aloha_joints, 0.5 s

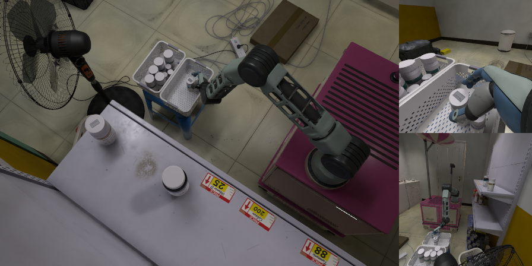R joints 96 61 7 101 42 -44 37, 190 -828 503, 18 -67 -72, -97 -26 0, 57, tips 13 5 105, 20 74 105, 6 74 105, -8 34 56, -18 33 50. Camera 788 -322 2000, -24 -20 -95, -56 83 -3
[1.678, 1.065, 0.130, 1.768, 0.738, -0.770, 0.649, 0.70, 0.013, 0.005, 0.105, 0.020, 0.074, 0.105, 0.006, 0.074, 0.105, -0.008, 0.034, 0.056, -0.018, 0.033, 0.050]

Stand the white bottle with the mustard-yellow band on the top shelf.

[1.681, 1.092, 0.138, 1.738, 0.741, -0.774, 0.639, 0.56, 0.013, 0.010, 0.105, 0.020, 0.068, 0.105, 0.006, 0.068, 0.105, -0.008, 0.034, 0.056, -0.018, 0.033, 0.050]
